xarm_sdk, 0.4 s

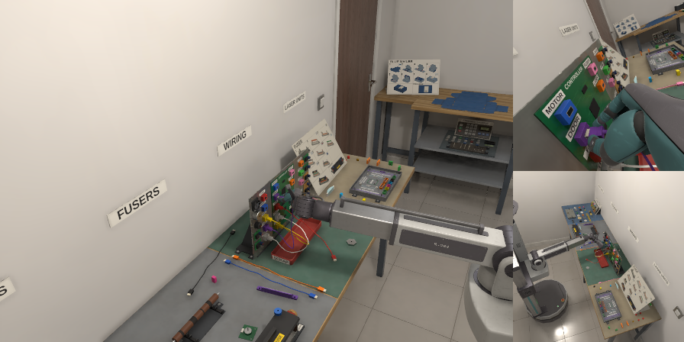R 858 -168 1069, 85 -26 -46, -30 -95 -2, 0, tips 13 37 121, 16 62 122, 7 33 70, -8 29 64, -17 31 57. Base. Camera 411 1176 1964, 34 -81 -47, -94 -35 -6
arm.set_servo_cartesian([858.2, -168.2, 1068.8, -177.4, -62.9, -19.7])
arm.set_gripper_position(0)
arm.move_thumb(13.1, 37.2, 121.3)
arm.move_index(16.5, 62.1, 122.3)
arm.move_middle(7.1, 32.8, 70.2)
arm.move_ring(-8.1, 29.2, 64.3)
arm.move_little(-16.9, 30.9, 56.6)
base.move(0.0, 0.0, 0.0)

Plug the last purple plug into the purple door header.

arm.set_servo_cartesian([861.2, -168.9, 1067.7, -179.5, -65.5, -17.2])
arm.move_thumb(18.0, 57.0, 113.1)
arm.move_index(18.9, 41.1, 115.5)
arm.move_middle(7.1, 32.7, 70.8)
arm.move_ring(-8.8, 29.9, 63.8)
arm.move_little(-15.9, 31.0, 57.1)
